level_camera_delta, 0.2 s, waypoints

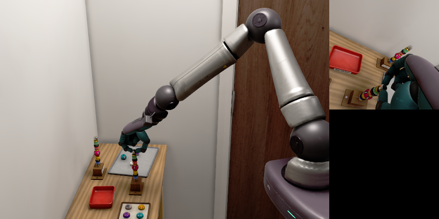R -111 686 1176, 0 100 -1, -94 0 33, 2, tips 17 34 107, 19 58 108, 7 44 73, -9 41 66, -21 39 59. Base. Camera 829, -1 41 91, 100 2 0

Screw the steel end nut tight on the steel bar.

R500501500500500500498t503504498i499497498m500500500r500500499l500500499
